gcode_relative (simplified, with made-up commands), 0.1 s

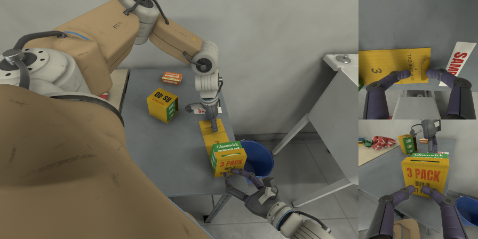R 318 132 843, 9 91 -41, 97 -17 -15, 13, tips 0 -16 146, 0 14 147. L 428 329 806, 19 -9 -98, 47 88 1, 29, tips 0 23 130, 0 -23 131. Base. Head 53 51. Camera 66 62 1375, 37 50 -78, 80 -60 0

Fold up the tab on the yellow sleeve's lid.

T1 G91 G1 X0.0 Y0.0 Z0.0 A0.0 B0.0 C0.0 S15.0
T2 G91 G1 X-0.5 Y-1.2 Z-1.6 A-1.8 B1.0 C0.0 S27.2
